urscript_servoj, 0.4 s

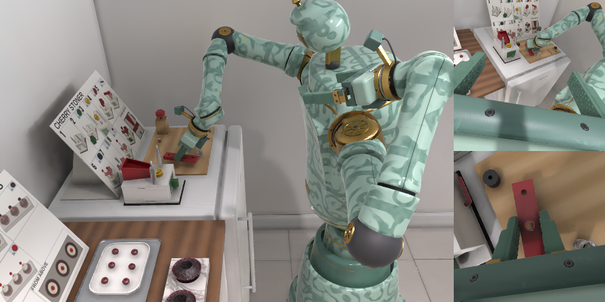R joints 120 27 -123 115 -145 87 90, 549 -158 53, 53 -21 -82, -36 -93 0, 27. L joints 83 74 36 131 -84 123 -3, 189 285 455, 66 -68 -33, -72 -70 1, 110. Torso joints 255. Base. Camera 404 1105 831, -1 -85 -53, -100 5 -7
servoj([2.0883, 0.4752, -2.1457, 1.9987, -2.5371, 1.5258, 1.5790]) # right
rq_move(192) # right
servoj([1.4547, 1.2975, 0.6281, 2.2781, -1.4697, 2.1532, -0.0480]) # left
rq_move(0) # left
set_torso([0.255])
set_base([0.000, 0.000, 0.0000])

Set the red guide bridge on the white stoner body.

servoj([2.1951, 0.5968, -2.1243, 2.0986, -2.4626, 1.3513, 1.3375]) # right
rq_move(215) # right
servoj([1.4592, 1.3046, 0.6227, 2.2737, -1.4643, 2.1473, -0.0482]) # left
set_torso([0.253])
set_base([0.000, 0.000, -0.0001])
